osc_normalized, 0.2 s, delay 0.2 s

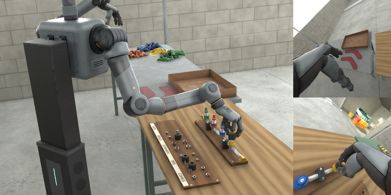R 364 -623 106, 0 -1 -100, 1 -100 1, 22, tips 16 27 123, 25 64 125, 6 67 124, -14 43 56. L 560 230 531, 0 0 -100, -100 0 0, 96, tips 17 13 122, 29 -106 123, 6 -107 125, -18 -107 121. Base. Camera -1036 -1279 841, 73 59 -34, 61 -79 -7

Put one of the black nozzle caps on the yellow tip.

[-0.003, -0.005, 0.005, -0.007, -0.014, -0.691, 0.86, 0.000, 0.000, 0.000, 0.000, 0.000, 0.000, 0.000, 0.000, 0.000, 0.000, 0.000, 0.000, 0.000, 0.000, 0.000, 0.000, 0.000, 0.000, -1.00, 0.000, 0.000, 0.000, 0.000, 0.000, 0.000, 0.000, 0.000, 0.000, 0.000, 0.000, 0.000, 0.000, 0.000, 0.000]
